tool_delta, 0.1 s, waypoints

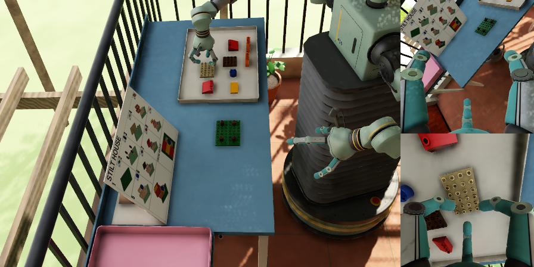R -93 1293 1540, 0 100 0, -68 0 73, 47, tips 0 -32 133, 27 15 132, -27 16 132. L 232 1053 822, -68 64 36, 49 2 87, 142, tips 0 82 147, 71 -41 147, -71 -41 147. Base. Camera 1332, -7 76 65, 100 9 0

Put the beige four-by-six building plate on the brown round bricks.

R501499523500500501501t500500501i501500500m500501500 L500499500 B500500500
